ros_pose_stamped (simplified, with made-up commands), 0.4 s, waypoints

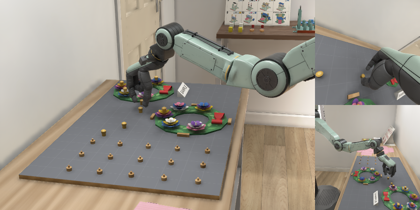R 782 -384 58, 3 -2 -100, 79 -61 3, 17, tips 19 31 149, 20 81 150, 8 52 90, -14 48 80. Camera 461 947 550, 18 -92 -35, -98 -18 -3
pose: {position: {x: 0.7818, y: -0.3842, z: 0.0578}, orientation: {x: 0.896, y: 0.444, z: 0.007, w: 0.014}}
gripper: {position: 0.0171}
thumb: {thumb_x: 0.0191, thumb_y: 0.0306, thumb_z: 0.1486}
index: {index_x: 0.0202, index_y: 0.0814, index_z: 0.1498}
middle: {middle_x: 0.0079, middle_y: 0.0522, middle_z: 0.0899}
ring: {ring_x: -0.0135, ring_y: 0.0484, ring_z: 0.0800}

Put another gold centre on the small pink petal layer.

pose: {position: {x: 0.7823, y: -0.3844, z: 0.0378}, orientation: {x: 0.896, y: 0.443, z: 0.008, w: 0.014}}
gripper: {position: 0.0100}
thumb: {thumb_x: 0.0191, thumb_y: 0.0355, thumb_z: 0.1486}
index: {index_x: 0.0202, index_y: 0.0774, index_z: 0.1498}
middle: {middle_x: 0.0079, middle_y: 0.0521, middle_z: 0.0899}
ring: {ring_x: -0.0135, ring_y: 0.0484, ring_z: 0.0801}
